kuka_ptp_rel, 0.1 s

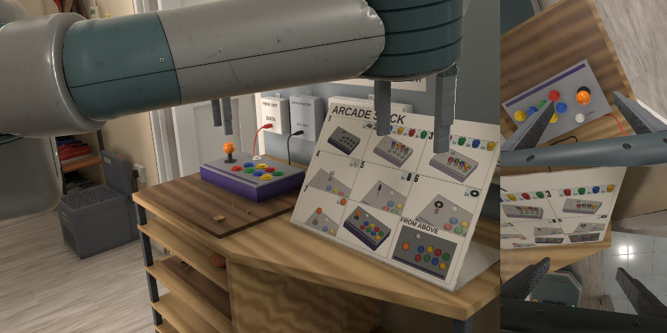R joints 95 33 -84 85 -87 99 -127, 677 -203 272, 0 0 -100, 0 -100 0, 128. L joints 93 66 -95 91 91 -87 -160, 601 499 172, 1 0 -100, 10 99 0, 114. Torso joints 724. Base. Camera 125 -826 496, 37 88 -31, 91 -41 -8

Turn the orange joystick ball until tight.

R: PTP_REL {A1 -0.01, A2 -0.01, A3 0.00, A4 -0.05, A5 0.00, A6 0.00, A7 -0.04}
L: PTP_REL {A1 0.64, A2 2.43, A3 0.62, A4 2.86, A5 0.12, A6 -1.37, A7 3.87}
L: GRIP(127.8)
